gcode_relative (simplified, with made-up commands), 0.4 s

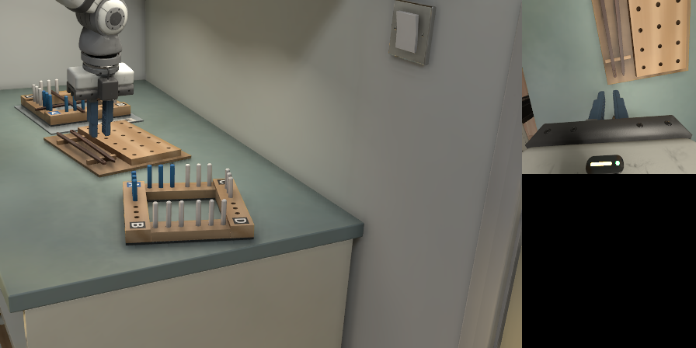R 550 227 901, 0 15 -99, 100 1 1, 14. Base. Camera 107 -962 1303, 53 77 -36, 83 -55 5

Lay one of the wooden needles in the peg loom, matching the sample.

G91 G1 X5.3 Y86.1 Z-8.1 A-7.3 B-0.1 C4.4 S14.3
